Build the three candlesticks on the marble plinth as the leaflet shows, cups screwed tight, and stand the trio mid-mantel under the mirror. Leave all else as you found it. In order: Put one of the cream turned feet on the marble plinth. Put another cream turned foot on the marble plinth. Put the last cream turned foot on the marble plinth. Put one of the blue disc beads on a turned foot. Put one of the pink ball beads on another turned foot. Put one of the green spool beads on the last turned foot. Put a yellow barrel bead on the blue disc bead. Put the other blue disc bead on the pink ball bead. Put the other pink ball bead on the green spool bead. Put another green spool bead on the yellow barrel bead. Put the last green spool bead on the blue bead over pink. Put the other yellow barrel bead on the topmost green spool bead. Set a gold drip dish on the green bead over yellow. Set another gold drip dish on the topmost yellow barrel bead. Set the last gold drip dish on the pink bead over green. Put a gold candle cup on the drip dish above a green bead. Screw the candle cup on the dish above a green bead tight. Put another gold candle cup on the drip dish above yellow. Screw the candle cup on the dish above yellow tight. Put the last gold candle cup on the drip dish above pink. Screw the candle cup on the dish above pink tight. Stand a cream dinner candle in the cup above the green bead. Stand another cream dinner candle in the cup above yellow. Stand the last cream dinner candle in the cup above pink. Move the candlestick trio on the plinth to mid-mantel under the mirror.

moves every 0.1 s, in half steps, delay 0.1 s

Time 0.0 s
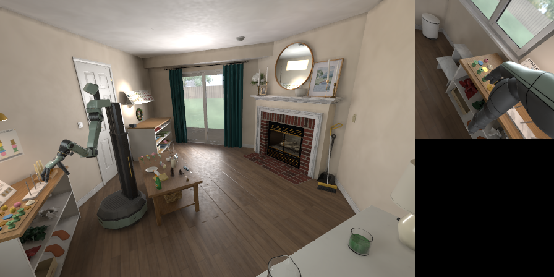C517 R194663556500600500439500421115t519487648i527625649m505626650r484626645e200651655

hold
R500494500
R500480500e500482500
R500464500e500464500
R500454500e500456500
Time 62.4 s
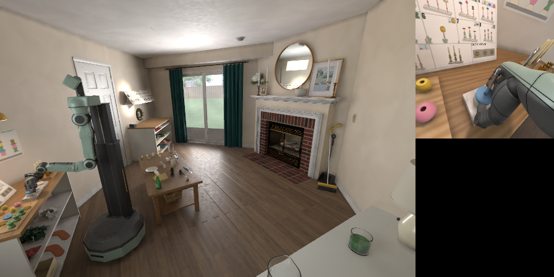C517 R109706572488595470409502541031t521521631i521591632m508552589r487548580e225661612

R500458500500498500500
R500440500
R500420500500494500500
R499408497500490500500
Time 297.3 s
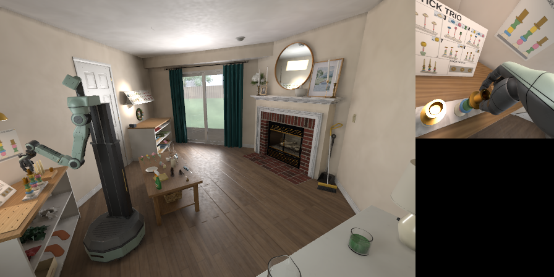C517 R097665596500600501403500524011t512535649i528576650m508554584r486550574e197655607

Ri497485495
Rt502498500i498503500
Rt500496499i500505500
Rt498496500i502504500
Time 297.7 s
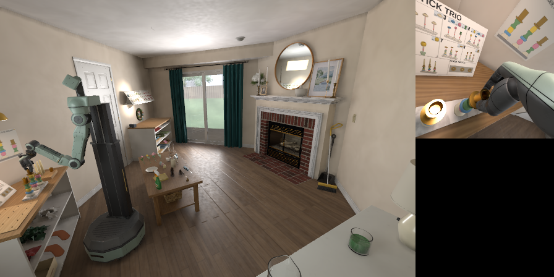C517 R097665596500600501403500524014t520532649i520578650m508554584r486550574e198655607

Rt492499500i508501500
Rt485504500i514496500
Rt483509500i516492500
Rt489510500i511491500
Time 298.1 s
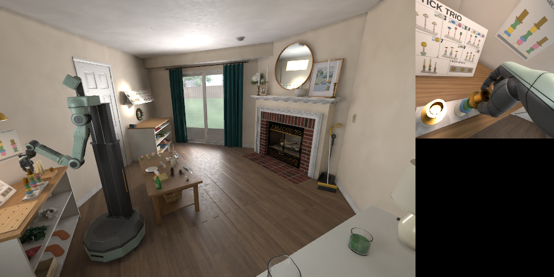C517 R097664596500600501403500524018t511530649i530581650m508554584r486550574e197655607

Rt499511500i501490499
Rt509514499i494487497
Rt513516498i492485495
Rt514510499i493489496
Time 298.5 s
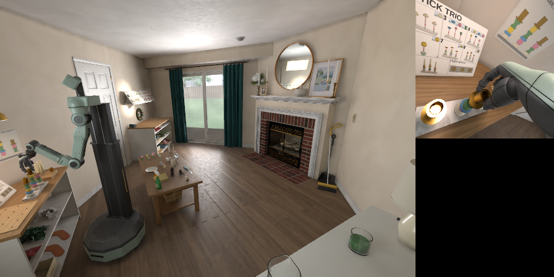C517 R098664596500600501403500524002t502541649i538570650m508554584r486550574e197655607

Rt514508499
Rt515509499i493489496
Rt514511497i492489495
Rt515512497i492489495
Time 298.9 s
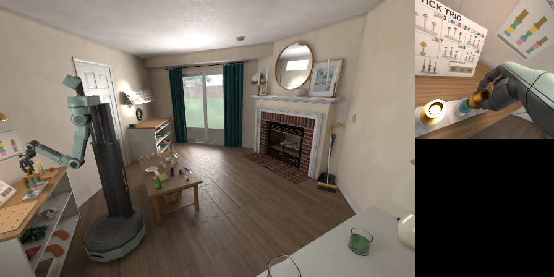C517 R097664596500600501403500524005t506539650i535572650m508554584r486550574e198655607

Rt515514496i493488495
Rt514515495i494486495
Rt513516495i495485495
Rt511517495i496485495
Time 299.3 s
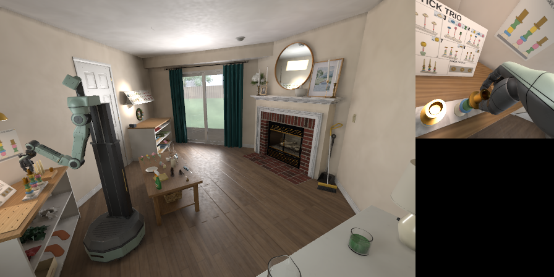C517 R097664596500600501403500524012t514534650i527577650m508554584r486550574e197655607

Rt504500500i497502500
Rt502497500i499505500
Rt500496499i500505500
Rt494498499i505502499
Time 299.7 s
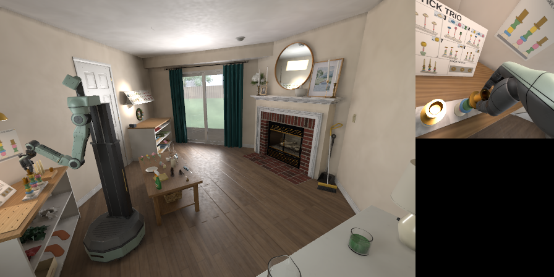C517 R098664596500600501403500524016t519531650i521580650m508554584r486550574e198655607

Rt487502500i512498500
Rt483507500i516493500
Rt486509500i514491500
Rt495510500i505491499
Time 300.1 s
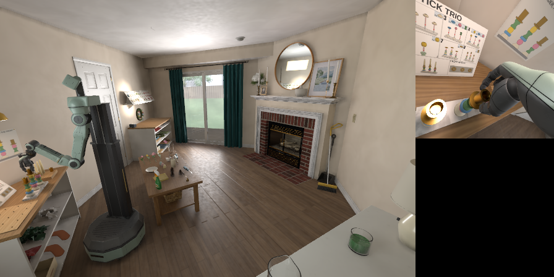C517 R097664596500600501403500524016t506532649i533579650m508554584r486550574e197655607

Rt506513500i497488498
Rt512516498i492485496
Rt515510500i493489497
Rt514509499
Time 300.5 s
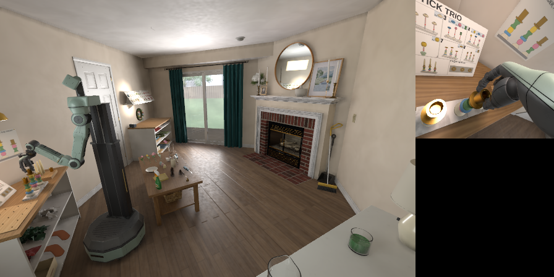C517 R098664596500600501403500524001t503542649i538570650m508554584r486550574e197655607

Rt514509499i493489496
Rt513511497i492489495
Rt514512497i492489495
Rt514513496i492488495
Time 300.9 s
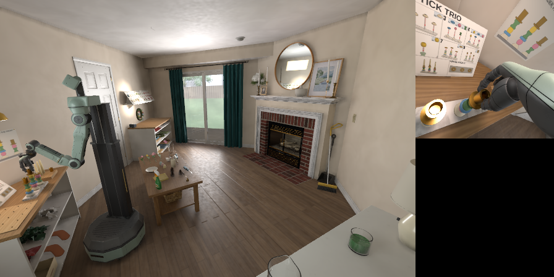C517 R097664596500600501403500524006t507538650i534573651m508554584r486550574e198655607

Rt514515496i493487495
Rt514516495i495486495
Ri497485495
Rt504500499i496501499
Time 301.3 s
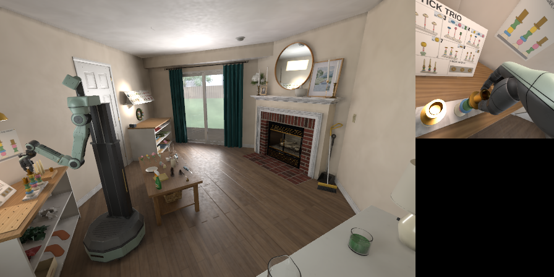C517 R097664596500600501403500524013t515534650i524577650m508554584r486550574e197655607

R501500498t502498499i498503499
Rt501496499i499505500
Rt498497500i503503500
Rt490500500i509500500
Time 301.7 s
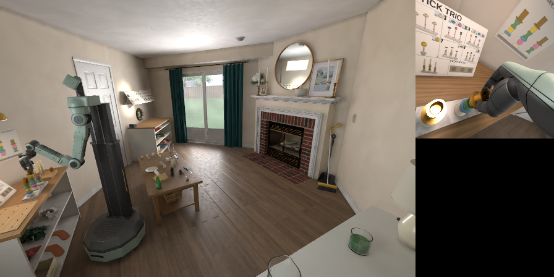C517 R098665596500600501403500524017t519531649i521581650m508554584r486550574e198655607

Rt484505500i515495500
Rt484509500i516491500
Rt491510500i509491500
Rt502512500i500489499
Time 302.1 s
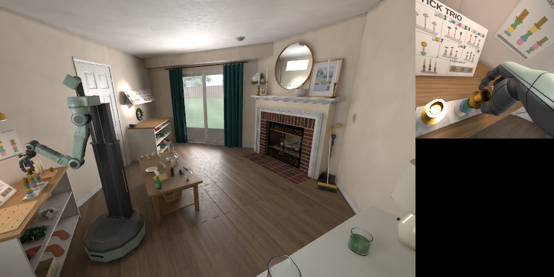C517 R098665596500600501403500524013t503533649i537577650m508554584r486550574e197655607

Rt510515499i493486497
Rt513515498i492485495
Rt514509499i493489496
Ri493489496
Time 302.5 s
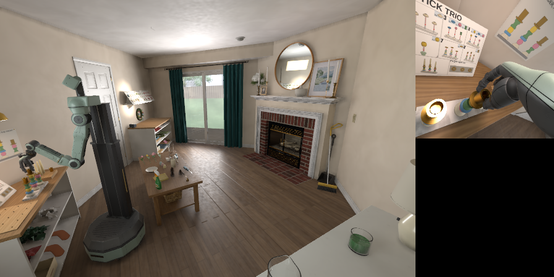C517 R098665596500600501403500524001t503542649i538570650m508554584r486550574e198655607

Rt514509498i492489495
Rt514511497i492489495
Rt515512496i492489494
Rt515514496i493488495
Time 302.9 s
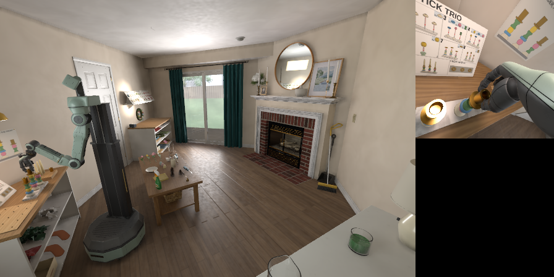C517 R097665596500600501403500524007t508537649i533573650m508554584r486550574e198655607

Rt514515496i494486495
Rt512516495i495485495
Rt510517495
Rt503499500i498502500
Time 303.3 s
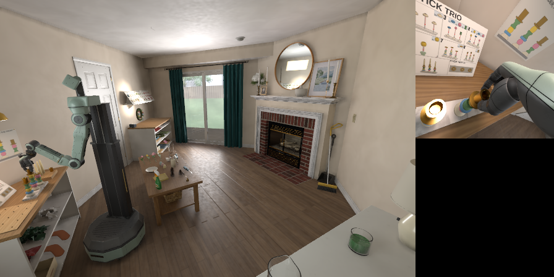C517 R097665596500600501403500524013t517533649i523577650m508554584r486550574e198655607

Rt501496500i500505500
Rt499496500
Rt493498500i506502500
Rt486503500i513497500
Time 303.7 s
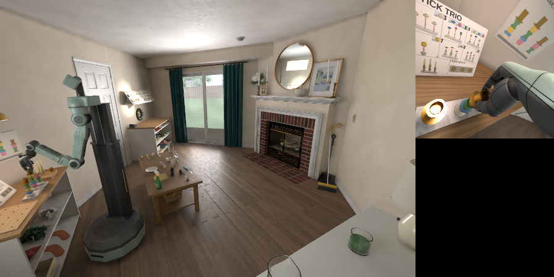C517 R098664596500600501403500524019t519530649i521582650m508554584r486550574e198655607

Rt483508500i516493500
Rt487510499i512491499
Rt497511499i503490499
Rt507513499i495487497
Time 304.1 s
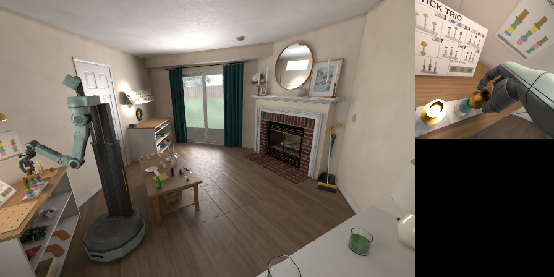C517 R098665596500600501403500524010t501536649i539576650m508554584r486550574e197655607

Rt513515499i492485496
Rt514510500i493489497
Rt514509499
Rt514510499i493489496
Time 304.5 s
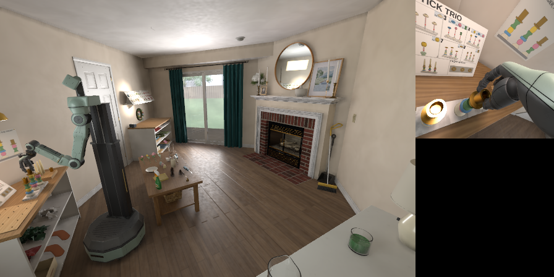C517 R098664596500600501403500524002t503541649i537571650m508554584r486550574e198655607

Rt514511497i493488495
Rt514512496i492488494
Rt514513496i492488495
Rt514515496i493487495
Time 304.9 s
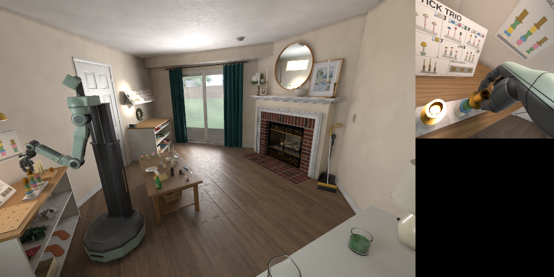C517 R097664596500600501403500524008t509537649i531574650m508554584r486550574e198655607

Rt513516495i495486495
Rt512517495i497485495
Rt504499499i497501500
Rt502497500i499504500
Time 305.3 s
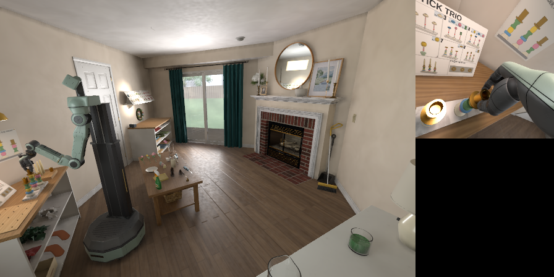C517 R097665596500600501403500524013t518533649i522578650m508554584r486550574e198655607

Rt501496500i500505500
R500500500t496498500i504503500
Rt489501500i511499500
Rt483506500i515494500
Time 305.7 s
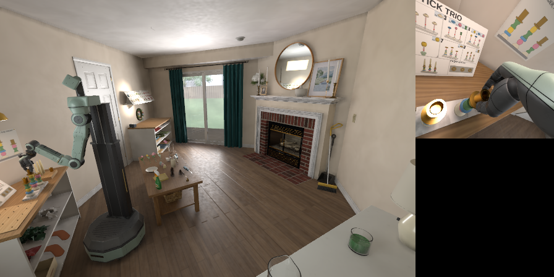C517 R098665596500600501403500524019t518530649i522582650m508554584r486550574e198655607

Rt484509500i514491500
Rt493510499i507491499
Rt504512499i498489498
Rt512515499i493485496
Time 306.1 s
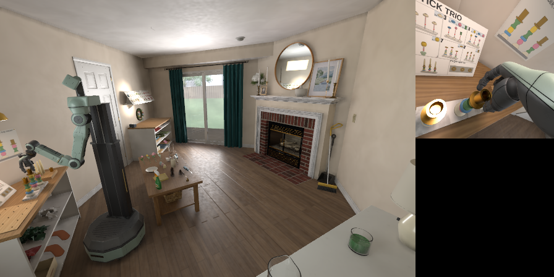C517 R097665596500600501403500524007t500538649i540574650m508554584r486550574e197655607

Rt512514499i492486496
Rt514509500i493489497
Rt514509499i493490496
Rt515510498i493489495
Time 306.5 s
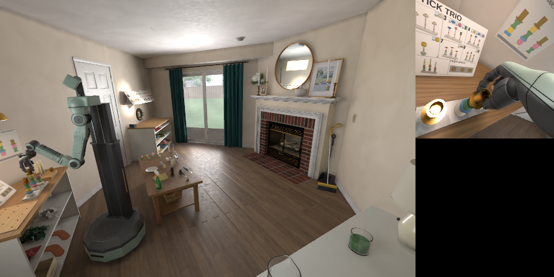C517 R098664596500600501403500524002t503541649i536571650m508554584r486550574e198655607

Rt515511497i493489495
Rt515512496i492488494
Rt515513496i492487495
Rt515515496i494486495
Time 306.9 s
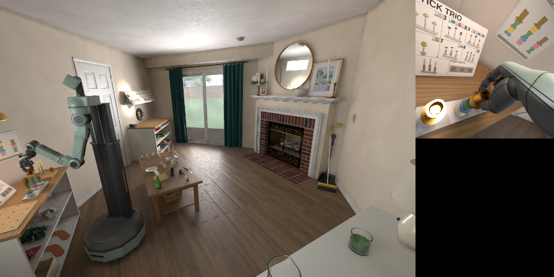C517 R097665596500600501403500524009t509536649i530575650m508554584r486550574e198655607

Rt514516495i496485495
Ri498485495
Rt505498500i497503500
Rt504495500i499506500
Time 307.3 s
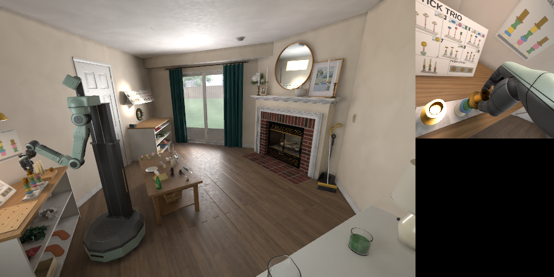C517 R097665596500600501403500524013t515533649i522577650m508554584r486550574e198655607

Rt501496500i501505500
Rt493499500i508501500
Rt486504500i514496500
Rt484509500i516492500
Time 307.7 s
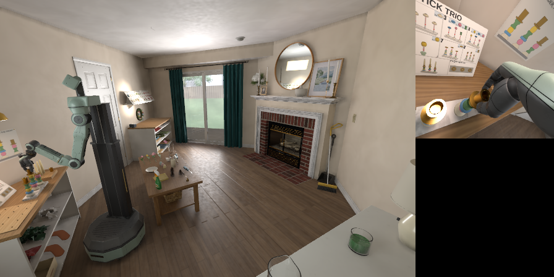C517 R098665596500600501403500524020t516529649i524582650m508554584r486550574e198655607

Rt489510500i510491500
Rt499511500i502490499
Rt509514499i494487497
Rt513515498i492485495
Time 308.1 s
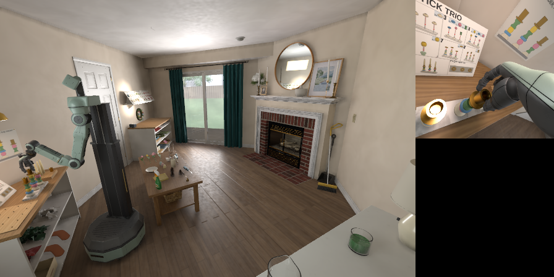C517 R097665596500600501403500524004t501540649i539572650m508554584r486550574e198655607

Rt514510499i493489496
Rt514509499i493489496
Rt515510499i493489496
Rt515510498i492489495
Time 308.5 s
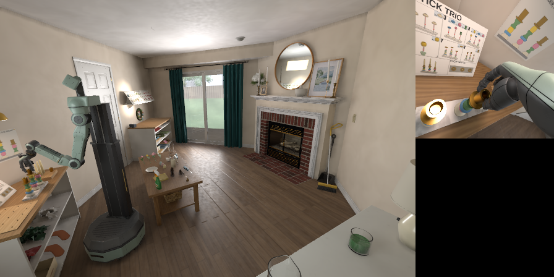C517 R097665596500600501403500524003t503540649i536571650m508554584r486550574e198655607

Rt517511497i492489495
Rt518511497i492489495
Rt519513496i493488495
Rt518514496i494487495
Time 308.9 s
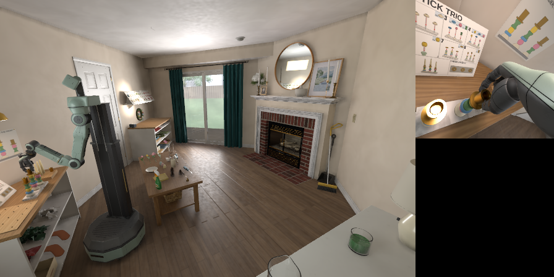C517 R097665596500600501403500524008t506537648i529574650m508554584r486550574e198655607

Rt517515496
Rt512513497i498487496
Rt510505499i498496498
Rt509496501i498505500
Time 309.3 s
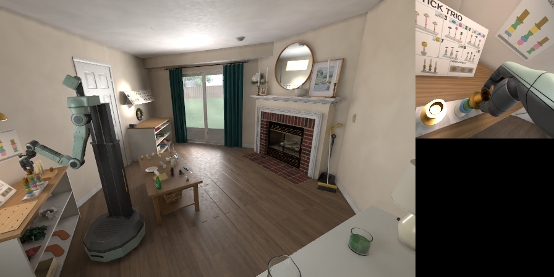C517 R097665596500600501403500524012t510534648i523577650m508554584r486550574e198656607

Rt509495501i499506500
hold
hold
hold
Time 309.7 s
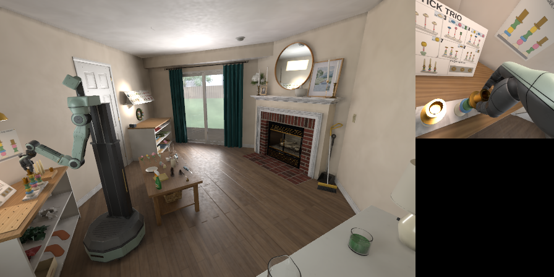C517 R098665596500600501403500524019t519529649i521582650m508554584r486550574e198655607

hold
Rm500500502r500500501
Ri499500500m500500503r500498505
hold
Rt500504499i499499500m500499504r500499504
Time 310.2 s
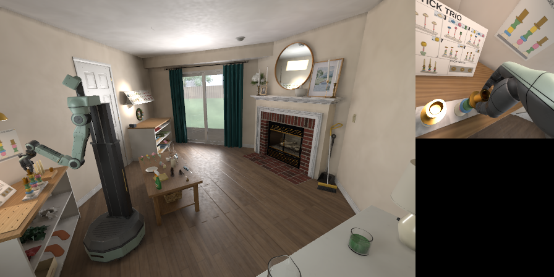C517 R098665596500600501403500524020t520529649i521583650m508553586r486550576e198655607

Rt500507499i500496500
hold
Rt499499500i500495500
Rt499500500i500499500
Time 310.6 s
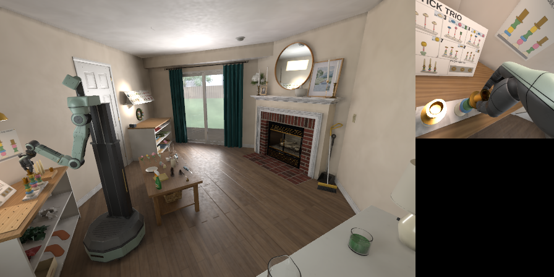C517 R098665596500600501403500524015t520532649i520581650m508552589r486549580e198655607

Rt500506499i501494499m500500499r500500499
Rt501513497i501489497m500500496r500500496
Rt501511497i501491497
Rt501512497i502490497m500500496r500500496
Rm500500496r500500497
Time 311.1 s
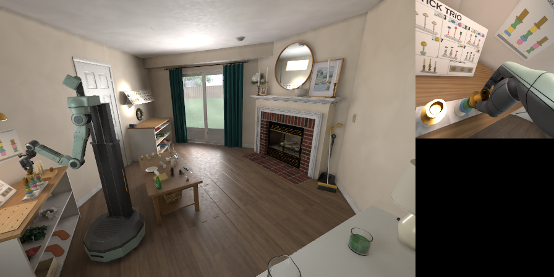C517 R098665596500600501403500525013t520533648i520579650m508552586r486549576e198655607

Ri501490498m500500496r500500497
Rt500512497i501489497m500500496r500501497
Rt501514497i502487497m500500496r500501497
Rm500500496r500501497
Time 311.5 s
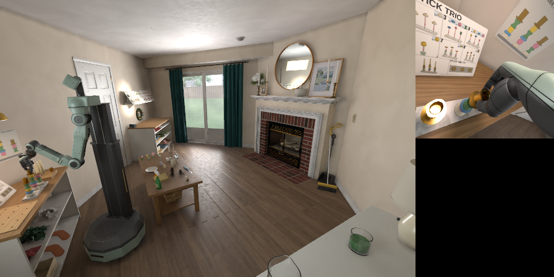C517 R098665596500600501403500525013t520533648i520579650m508553580r486549572e198655607

Rt501515497i502486497r500501497
Rt501515496i502486496m500501498
Rr500501498
Rm500501499r500501499
hold
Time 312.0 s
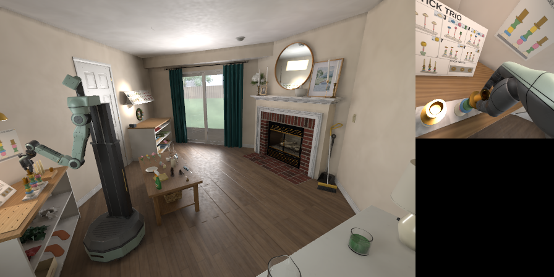C517 R098665596500600501403500525014t520533649i521578650m508554576r486551568e198655607

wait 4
Rt501514497i502487497m500500501r500500501
Rt500500499i500500499m500500502r500499502
Rt499495500i500505500m500500503r500499503
Rt494496500i505504500m500500503
Rt487501500i512499500m500500503r500500502
Rt483507500i517494500r500500502
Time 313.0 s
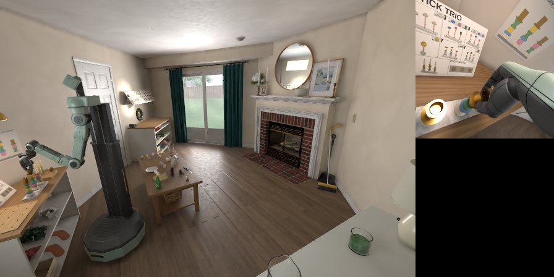C517 R097665596500600501403500524019t518530648i522582650m508554579r486550571e197655607

Rt485509500i514491500m500500502r500500502
Rt495510500i506491499
Rt506513500i497488498m500500502r500500501
Rt512515499i492485496r500500501
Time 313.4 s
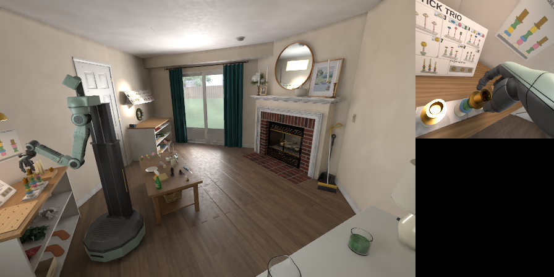C517 R097665596500600501403500524006t500538649i540574650m508554582r486550573e197655607

Rt514510500
Rt514509499i493490496
Rt514509498m500500501r500500501
Rt515510498i492490496
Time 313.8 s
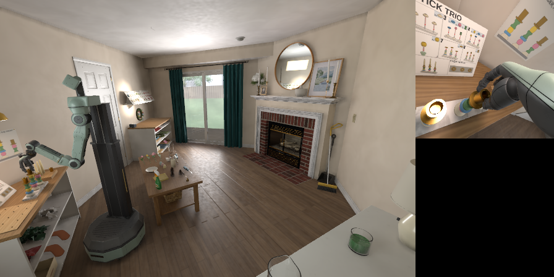C517 R098665596500600501403500524002t504541649i537570650m508554583r486550574e198655607

Rt517510497i492490495
Rt518510497i492490495
Rt519511496i492489495
Rt520512497i493488496
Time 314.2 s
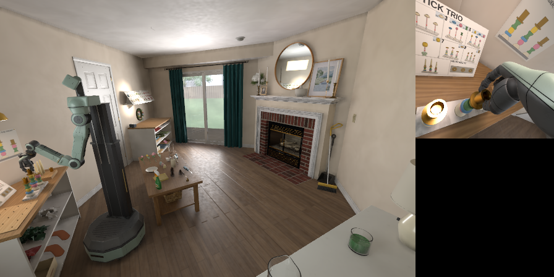C517 R097665596500600501403500524006t504539647i531573649m508554584r486550574e198656607

Rt521514497i495488496
Rt516515497
Rt515508499i498494498
Rt511497501i498503500
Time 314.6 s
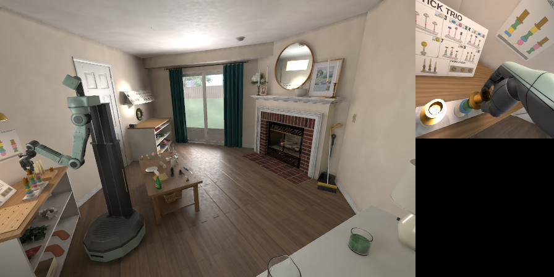C517 R097665596500600501403500524010t509535647i523576650m508554584r486550574e198656607

Rt510493501i498507500
hold
hold
Rt501499500
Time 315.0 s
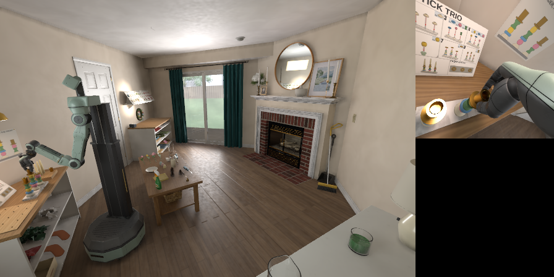C517 R098665596500600501403500524020t519529648i521582650m508554584r486550574e198655607

hold
hold
Rm500500503r500499503
Rr500498505
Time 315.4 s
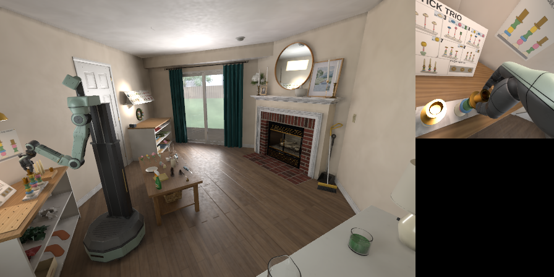C517 R097665596500600501403500524021t520528648i520583650m508554584r486550574e198655607

Rt500499500i499502500
R500496500t500496500i499504500m500500502
R500490500
R500478500m499499502
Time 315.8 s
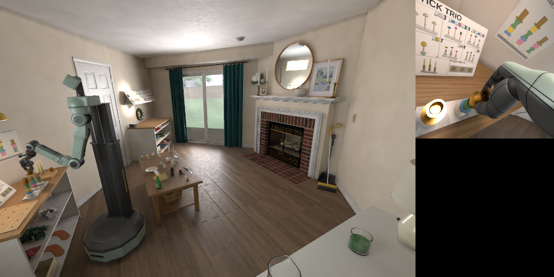C517 R097664596500600501403500524023t520527648i520585650m508554587r486548579e197655607

R502466501
R500470512m500499501
R498484529500498500500
R495504550
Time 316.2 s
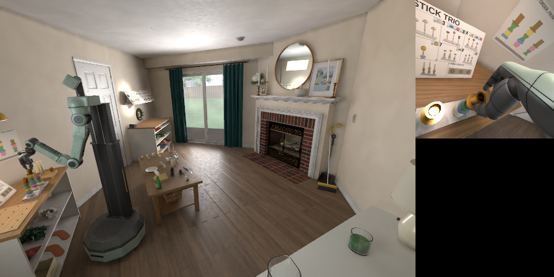C517 R098659597500600501403500524026t520525648i520587650m508553589r486548579e194654607

R493518569
R491528585500498500500
R488532594
R480532597
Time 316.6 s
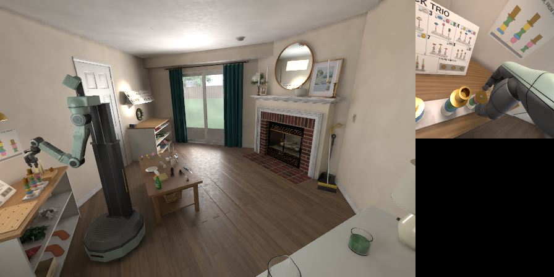C517 R096662611500600501403500523026t520524648i520587650m508552589r486548579e196655612

R471532596502498501500
R464534592
R457534588499498502500
R451534587499498502500
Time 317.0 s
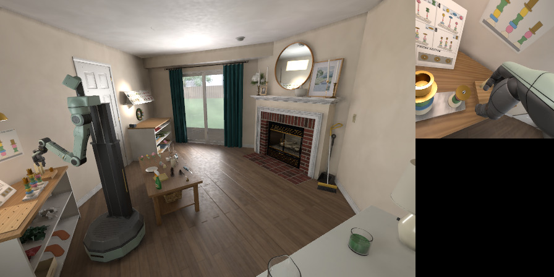C517 R090669632501600501402501521026t520524648i520587650m508552589r486548579e194654619

R447532585
R446534584502498501500
R447534582
R447532582501498503500
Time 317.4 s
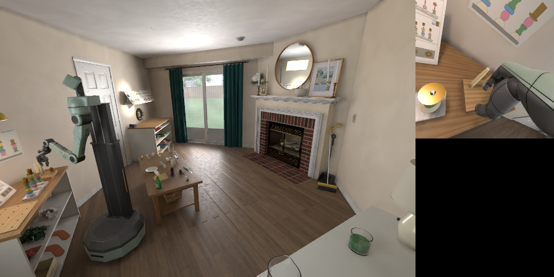C517 R079677651501600500402501520026t520524648i520587650m508552589r486548579e186650627

R447532582
R447532582
R448530579502498504500
R455534567
